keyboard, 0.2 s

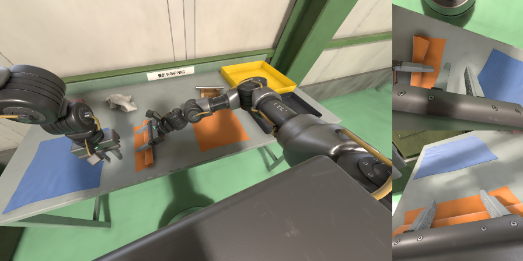R -262 496 332, -87 42 -24, -27 0 96, 90. L -298 432 214, 1 100 0, -93 1 -37, 30. Base. Head -22 52. Camera 524, 0 79 62, 100 0 0

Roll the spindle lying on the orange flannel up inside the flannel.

R> d9 r5 w2
